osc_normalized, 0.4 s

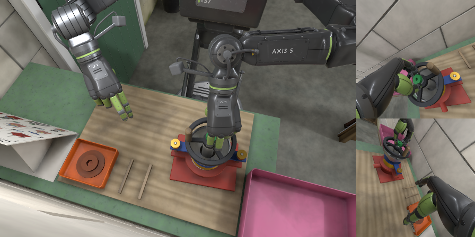R 503 -204 253, 1 1 -100, 71 71 1, 96, tips 15 -12 123, 24 106 124, 6 106 125, -10 41 67, -21 40 59. L 536 71 240, 1 1 -100, -96 -28 -2, 20, tips 15 -30 124, 24 -66 125, 6 -64 125, -10 -43 56, -22 -42 51. Base. Camera 778 65 787, -43 -15 -89, -27 96 -3

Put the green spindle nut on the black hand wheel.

[0.000, 0.000, 0.000, 0.000, 0.000, 0.000, -1.00, 0.000, 0.000, 0.000, 0.000, 0.000, 0.000, 0.000, 0.000, 0.000, 0.000, 0.000, 0.000, 0.000, 0.000, 0.000, -0.001, 0.001, -0.024, 0.002, 0.010, -0.419, 0.89, 0.000, 0.000, 0.000, 0.000, 0.000, 0.000, 0.000, 0.000, 0.000, 0.000, 0.000, 0.000, 0.000, 0.000, 0.000, 0.000, 0.000, 0.000]
